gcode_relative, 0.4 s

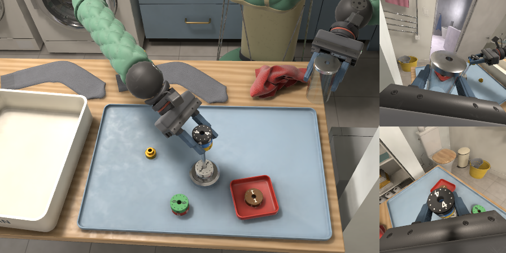R 935 144 181, 15 80 -58, 98 -18 0, 44. L 714 349 260, 96 -9 -26, -9 -100 0, 57. Camera 1428 386 1023, -50 -29 -82, -42 90 -6

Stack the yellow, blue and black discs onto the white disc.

T1 G91 G1 X0.1 Y0.7 Z-13.9 A0.0 B0.0 C0.0 S33.9
T2 G91 G1 X0.3 Y0.0 Z-0.2 A0.0 B0.0 C0.0 S47.2
